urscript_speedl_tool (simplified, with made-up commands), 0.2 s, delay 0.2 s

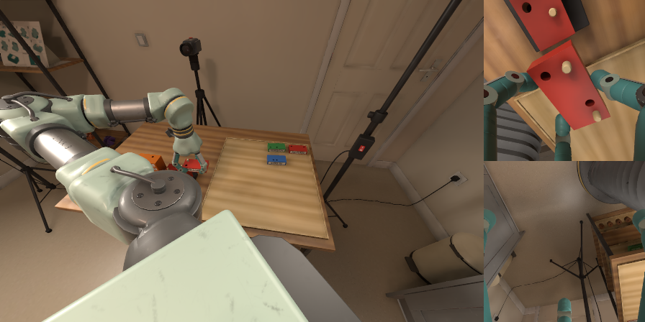R 379 281 -119, 0 100 0, -57 0 82, 142, tips 0 -82 147, 71 41 147, -71 41 147. L -178 443 414, 1 100 0, 10 0 100, 58, tips 0 39 146, 30 -20 146, -30 -20 146. Base. Head 55 45. Camera 576, 0 71 71, 100 0 0

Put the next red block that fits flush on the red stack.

right: speedl(in_tool([0.000, 0.000, 0.000, 0.00, 0.00, 0.00]), a=5)
right: rq_move(0)
right: set_thumb([0.000, 0.000, 0.000])
right: set_index([0.000, 0.000, 0.000])
right: set_middle([0.000, 0.000, 0.000])
left: speedl(in_tool([0.118, 0.008, 0.039, 0.01, -0.01, 0.05]), a=5)
left: rq_move(178)
left: set_thumb([0.000, 0.000, 0.000])
left: set_index([0.000, 0.000, 0.000])
left: set_middle([0.000, 0.000, 0.000])
set_base([0.000, 0.000, 0.00])
set_head([0.00, 0.00])
